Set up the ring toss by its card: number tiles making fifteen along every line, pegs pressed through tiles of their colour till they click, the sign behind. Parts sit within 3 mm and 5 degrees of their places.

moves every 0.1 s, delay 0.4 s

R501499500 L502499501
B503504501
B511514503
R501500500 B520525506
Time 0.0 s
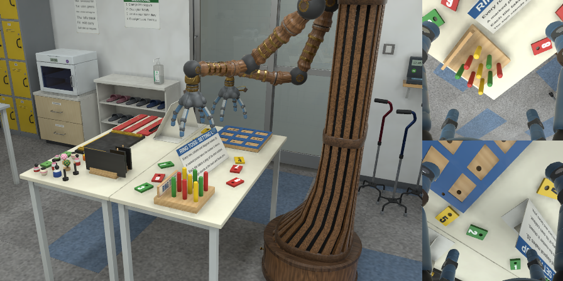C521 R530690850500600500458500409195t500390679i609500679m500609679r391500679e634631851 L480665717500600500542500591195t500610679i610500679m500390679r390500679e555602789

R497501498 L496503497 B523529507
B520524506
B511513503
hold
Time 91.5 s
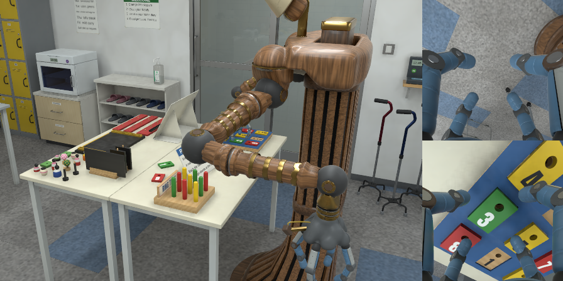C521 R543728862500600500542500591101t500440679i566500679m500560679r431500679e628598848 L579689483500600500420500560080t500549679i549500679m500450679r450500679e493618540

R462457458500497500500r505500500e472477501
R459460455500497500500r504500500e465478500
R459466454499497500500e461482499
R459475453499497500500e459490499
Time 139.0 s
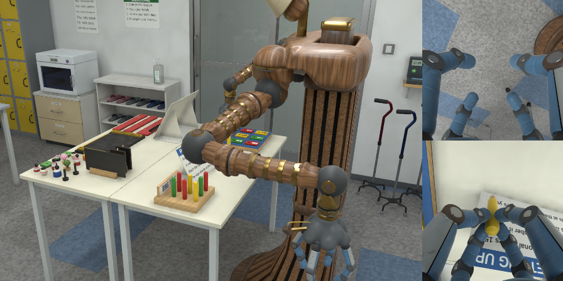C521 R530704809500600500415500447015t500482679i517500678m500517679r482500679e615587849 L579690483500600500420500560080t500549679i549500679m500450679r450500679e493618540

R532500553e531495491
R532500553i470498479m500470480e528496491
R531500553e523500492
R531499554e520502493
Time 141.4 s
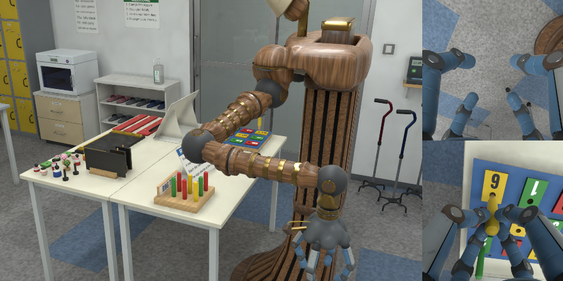C521 R585708902500600500415500447015t500482679i517500678m500517679r482500679e654592840 L579689483500600500420500560080t500549679i549500679m500450679r450500679e492618540

hold
Rt500523485m500471481r531499478
R501499499
hold
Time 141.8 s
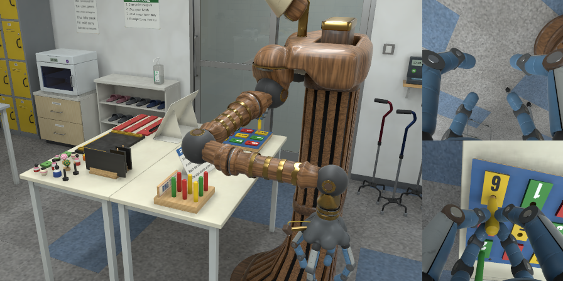C521 R585712902499600501415500447015t500482679i517500678m500517679r482500679e655595840 L579689484500600500420500560080t500549679i549500679m500450679r450500679e492618540

hold
hold
R501503500
R501508500
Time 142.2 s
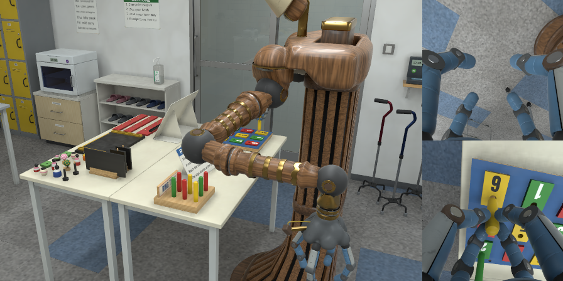C521 R585713902499600501415500447015t500482679i517500678m500517679r483500679e655595840 L579689484500600500420500560080t500549679i549500679m500450679r450500679e492618540

R501511499e496504502
R501514499
R501513500
R502514499
R501512500
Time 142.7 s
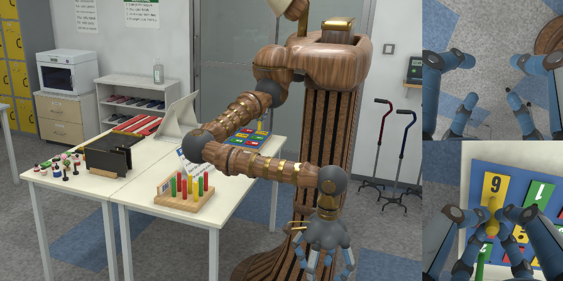C521 R585716902499600501415500447015t500482679i517500678m500517679r483500679e654596840 L579689483500600500420500560080t500549679i549500679m500450679r450500679e492618540

R501508500
Rt500522487i470500480m500468479r530500480
hold
hold
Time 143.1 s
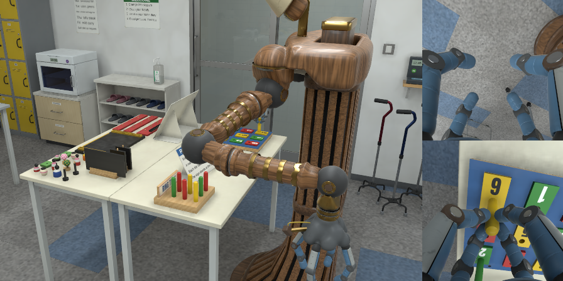C521 R585719902499600501415500447015t500482678i517500678m500517679r483500678e653598841 L579690483500600500420500560080t500549679i549500679m500450679r450500679e492618540

R502503500
R502498500
R501498500
hold
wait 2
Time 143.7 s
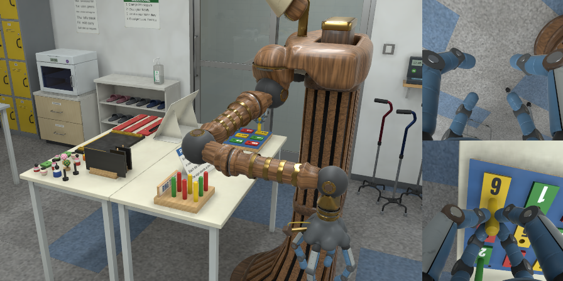C521 R585718902499600501415500447015t500482679i517501678m500517679r482500679e653598840 L579690483500600500420500560080t500549679i549500679m500450679r450500679e492618540

R501499500t500512494i484500491m500483491r516500491
R501500500t500501500i499500500m500499500r501500500
Rt500499500i501500500m500501500r499500500
Rt500499499i501500499m500501499r499500499
Rt500498499i501500499m500501499r499500499
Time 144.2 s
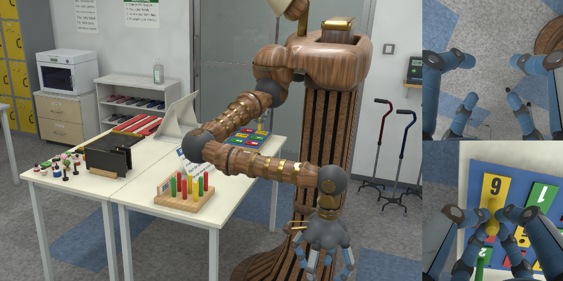C521 R585718902499600501415500447016t500482679i518501678m500517679r482500679e653598840 L579689484500600500420500560080t500549679i549500679m500450679r450500679e492618540

R501499500t500498499i502500499m500502499r498500499
R501492500t500492500i509500500m500510500r491500500
R500483498t500488500i513500500m500515500r487500500
R498474493t500491500m500511500r490500500e505480497
R495469486e504474497
